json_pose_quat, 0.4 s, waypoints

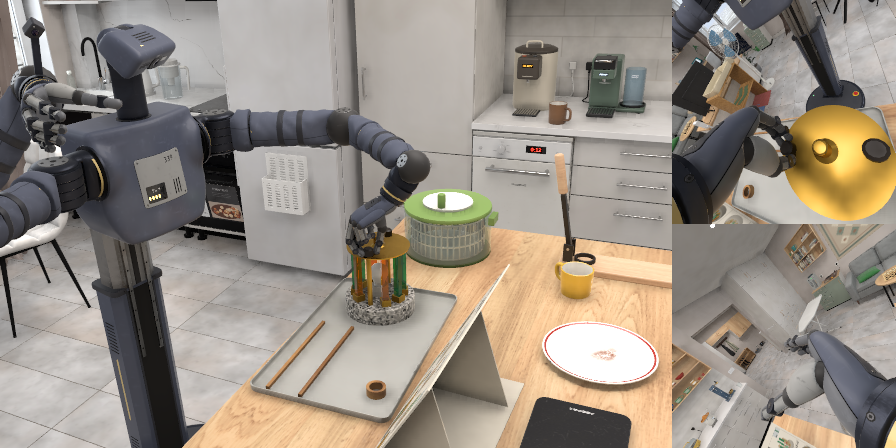R 518 -381 646, 95 29 -13, 30 -95 5, 96, tips 15 -12 123, 21 106 124, 4 106 125, -13 107 122, -28 104 102. L 545 224 190, 0 0 -100, 74 68 0, 19, tips 14 -29 125, 24 -63 126, 6 -63 126, -10 -43 56, -22 -42 51. Camera 1409 -892 866, -60 70 -40, 77 63 -6
{"right": {"position": [0.518, -0.381, 0.646], "rotation": [0.083, -0.742, -0.130, -0.653], "gripper": 0.096, "thumb": [0.015, -0.012, 0.123], "index": [0.021, 0.106, 0.124], "middle": [0.004, 0.106, 0.125], "ring": [-0.013, 0.107, 0.122], "little": [-0.028, 0.104, 0.102]}, "left": {"position": [0.545, 0.224, 0.190], "rotation": [0.001, -0.402, -0.916, -0.002], "gripper": 0.019, "thumb": [0.014, -0.029, 0.125], "index": [0.024, -0.063, 0.126], "middle": [0.006, -0.063, 0.126], "ring": [-0.010, -0.043, 0.056], "little": [-0.022, -0.042, 0.051]}}

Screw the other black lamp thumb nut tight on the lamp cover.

{"right": {"position": [0.517, -0.380, 0.647]}, "left": {"position": [0.545, 0.224, 0.197], "rotation": [-0.001, -0.074, -0.997, 0.000], "gripper": 0.030, "thumb": [0.015, -0.022, 0.125], "index": [0.024, -0.070, 0.126], "middle": [0.007, -0.069, 0.126], "ring": [-0.010, -0.042, 0.058], "little": [-0.021, -0.041, 0.052]}}
